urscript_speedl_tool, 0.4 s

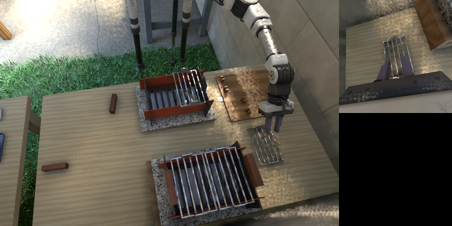R 429 736 284, 11 78 -62, -99 0 -17, 28. Base. Camera 824, 3 90 43, 100 -3 0

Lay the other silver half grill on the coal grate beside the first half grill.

speedl(in_tool([-0.005, 0.002, 0.028, 0.00, 0.00, 0.00]), a=5)
rq_move(190)
set_base([0.000, 0.000, 0.000])
